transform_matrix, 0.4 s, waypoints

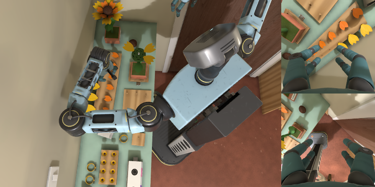R 397 -245 353, 1 0 -100, -1 -100 0, 74, tips 19 -45 131, 19 45 131, -19 45 131, -19 -45 131. L 422 218 171, 3 0 -100, -2 100 0, 41, tips 19 28 131, 19 -29 131, -19 -28 131, -19 28 131. Base. Camera -40 367 1284, 23 -19 -95, -62 -78 0
right matrix: 1.000 -0.014 0.013 0.397 -0.014 -1.000 0.001 -0.245 0.013 -0.001 -1.000 0.353; gripper: 0.074; thumb: 0.019 -0.045 0.131; index: 0.019 0.045 0.131; middle: -0.019 0.045 0.131; ring: -0.019 -0.045 0.131
left matrix: -0.999 -0.023 0.035 0.422 -0.024 1.000 -0.003 0.218 -0.034 -0.004 -0.999 0.171; gripper: 0.041; thumb: 0.019 0.028 0.131; index: 0.019 -0.029 0.131; middle: -0.019 -0.028 0.131; ring: -0.019 0.028 0.131
base: 0.000 0.000 0.000

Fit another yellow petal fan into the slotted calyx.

right matrix: 1.000 -0.014 0.013 0.397 -0.014 -1.000 0.000 -0.245 0.013 -0.001 -1.000 0.353; gripper: 0.075; thumb: 0.019 -0.046 0.131; index: 0.019 0.046 0.131; middle: -0.019 0.046 0.131; ring: -0.019 -0.046 0.131
left matrix: -0.801 -0.596 0.053 0.452 -0.594 0.803 0.043 0.279 -0.068 0.003 -0.998 0.089; thumb: 0.019 0.029 0.130; middle: -0.019 -0.029 0.131; ring: -0.019 0.028 0.130
